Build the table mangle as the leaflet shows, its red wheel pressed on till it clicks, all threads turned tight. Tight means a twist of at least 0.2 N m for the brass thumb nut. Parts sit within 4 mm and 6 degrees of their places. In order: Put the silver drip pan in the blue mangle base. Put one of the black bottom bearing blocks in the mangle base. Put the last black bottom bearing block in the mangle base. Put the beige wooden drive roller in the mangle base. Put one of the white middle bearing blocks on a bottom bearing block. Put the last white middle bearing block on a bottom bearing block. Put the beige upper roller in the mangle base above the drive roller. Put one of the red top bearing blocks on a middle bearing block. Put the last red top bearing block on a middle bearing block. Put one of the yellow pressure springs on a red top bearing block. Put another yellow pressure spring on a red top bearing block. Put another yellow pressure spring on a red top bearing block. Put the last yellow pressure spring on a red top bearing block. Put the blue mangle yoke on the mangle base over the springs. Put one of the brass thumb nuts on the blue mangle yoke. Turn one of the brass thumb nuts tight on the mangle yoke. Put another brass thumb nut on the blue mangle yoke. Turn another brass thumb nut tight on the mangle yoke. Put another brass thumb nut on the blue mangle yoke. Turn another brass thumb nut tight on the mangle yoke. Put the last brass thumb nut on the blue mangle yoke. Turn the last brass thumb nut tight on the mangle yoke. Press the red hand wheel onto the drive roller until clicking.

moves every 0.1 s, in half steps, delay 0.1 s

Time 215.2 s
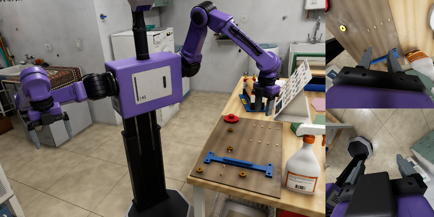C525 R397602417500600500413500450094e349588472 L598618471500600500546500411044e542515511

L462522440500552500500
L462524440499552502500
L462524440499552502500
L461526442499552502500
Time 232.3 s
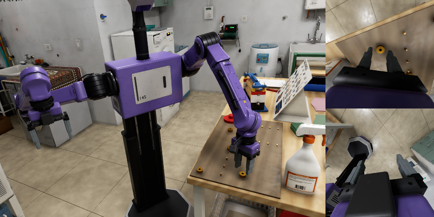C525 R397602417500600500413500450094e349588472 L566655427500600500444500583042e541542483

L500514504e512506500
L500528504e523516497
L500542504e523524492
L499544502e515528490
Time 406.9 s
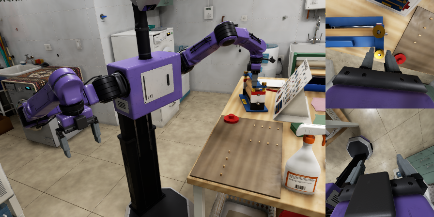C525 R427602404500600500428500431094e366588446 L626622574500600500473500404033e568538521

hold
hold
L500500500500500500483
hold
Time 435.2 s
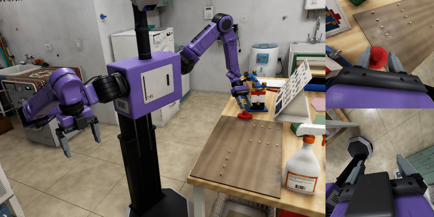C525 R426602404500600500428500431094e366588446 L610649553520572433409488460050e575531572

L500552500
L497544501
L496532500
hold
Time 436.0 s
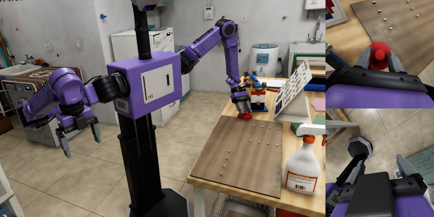C525 R427602404500600500428500431094e366588446 L610659553520572434409489460050e580538576

L500500500
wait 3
L500494500
L500488500
L500476500
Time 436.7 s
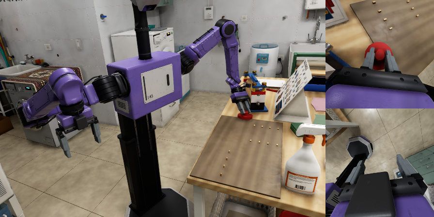C525 R427602404500600500428500431094e366588446 L610659553520572434409489460031e580538576

L500466500e485474485
L500462500e484470480
L500464500
L500474500
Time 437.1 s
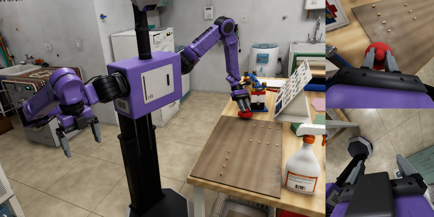C525 R427602404500600500428500431094e366588446 L610654553520572434409489460031e578534574

L500484500
hold
L500496500
hold
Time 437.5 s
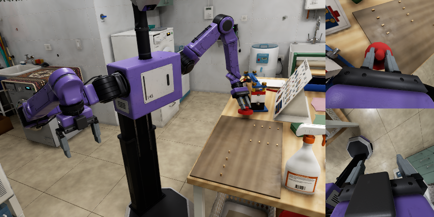C525 R427602404500600500428500431094e366588446 L610651553520572434409489460031e577532572

hold
L500480500
L500458500
L500426500e457448467
L497400501e445438439
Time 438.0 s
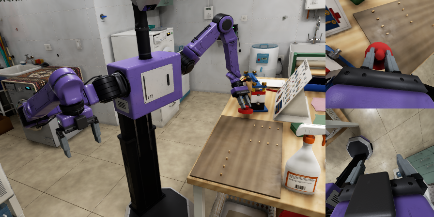C525 R427602404500600500428500431094e366588446 L610649553520572434409489460031e575530571

L498376499e432432416
L498366499502500501500e424436407
L498386499512506507500e429450406
L496418503524514511500e442470406
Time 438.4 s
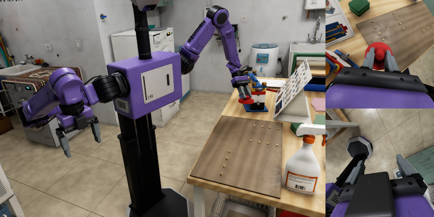C525 R427602404500600500428500431094e366588446 L610631553520573434409490460031e565520560

L498446503534520517500
L502462505540522518500
L504468505543522517500
L505468503546522516500
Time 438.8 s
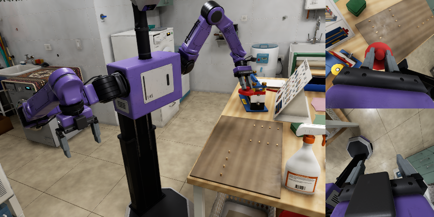C525 R427602404500600500428500431094e366588446 L609620554509583445407488466031e557516545

L508468502546524516500
L512470502546524516500
L518474501545524514500
L522478501546524512500
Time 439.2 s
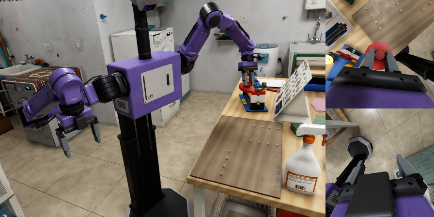C525 R427602404500600500428500431094e366588446 L610615554495594467404487475031e554518533

L526480498546522512500
L529484498547522510500
L531488497547522510500
L533492498546524507500
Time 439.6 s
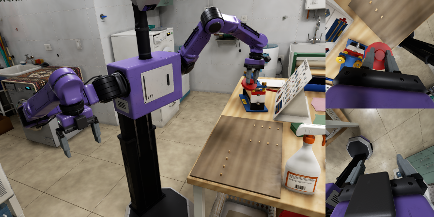C525 R427602404500600500428500431094e366588446 L614612554486599493402485484031e553524523

L533498498546524507500
L534502496546524507500
L533506498547524506500
L533510498548522504500
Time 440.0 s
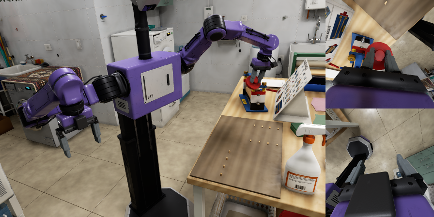C525 R427602404500600500428500431094e366588446 L619611554482596520402483493031e555531515

L532514500548522504500
L531518499549524502500
L528520499547524501500
L525524500547524501500e495560463
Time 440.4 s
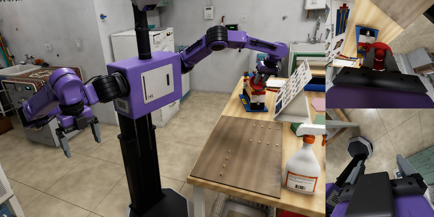C525 R427602404500600500428500431094e366588446 L625613554483587546402481500031e556542507

L522524501548524499500e497546473
L520530502547522499500e499538481
L517542503542520498500e505536487
L512560502533518498500e511534492
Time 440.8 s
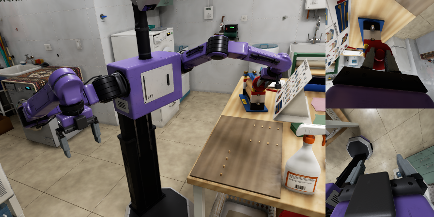C525 R427602404500600500428500431094e366588446 L628617554490572569402480508031e555550502

L509576500522512498500e521526503
L504584500513508498500e531520510
L503576499e530518512
L500560500e521518507
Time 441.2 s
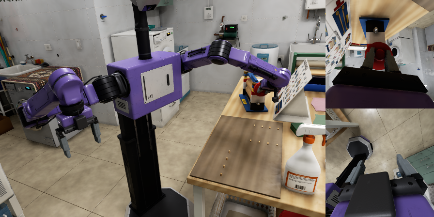C525 R427602403500600500428500431094e366588446 L630627554496560580403479512031e558555502

L500538500e512516502
L500520500
L498510499
hold
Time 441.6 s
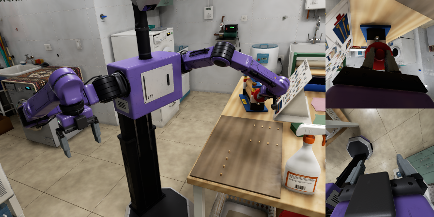C525 R427602404500600500428500431094e366588446 L630635554497560580403479512031e561557503

hold
hold
hold
L500514500
L501532498
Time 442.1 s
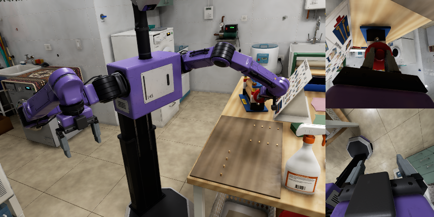C525 R427602404500600500428500431094e366588446 L630636554497560580403479512031e561558503

L498564495
L499586490
L498586499
L501568510499500502500
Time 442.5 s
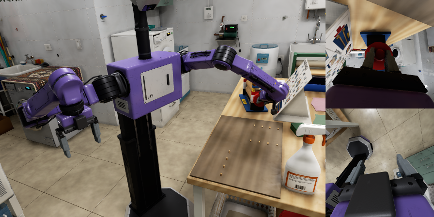C525 R427602404500600500428500431094e366588446 L630643553497560580403479512031e563563502

L502540522
L502520524
L502506524
L502502522
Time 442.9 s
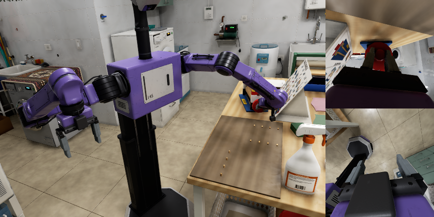C525 R427602404500600500428500431094e366588446 L630652555497560580403478512031e566568504

L503500520
L504500518
L503498520
L503498520
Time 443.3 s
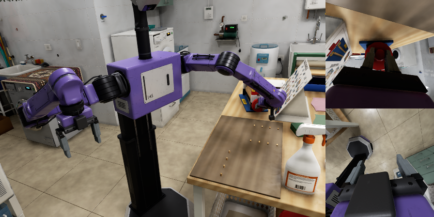C525 R427602404500600500428500431094e366588446 L631653559497560580403478512031e567568504

L503498520
L502500517
L501500514
hold
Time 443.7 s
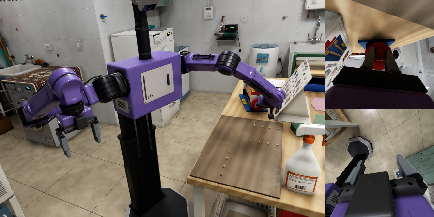C525 R427602404500600500428500431094e366588446 L631653562497560580403478512031e568568505

hold
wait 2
L500500504
L501502510
L500504516
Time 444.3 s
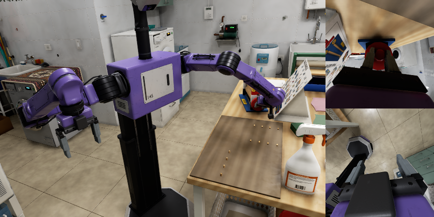C525 R427602403500600500428500431094e366588446 L631653562497560580403478512031e568568505

L503506520
L502506522
L503506523
R503496506 L503506527
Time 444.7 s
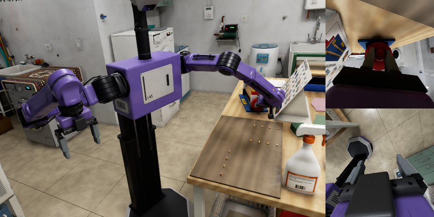C525 R426603403500600500428500431094e366588446 L631653563497560580403478512031e568569505

L503508527
L502508529
L503508527500500500500
L502508529
hold
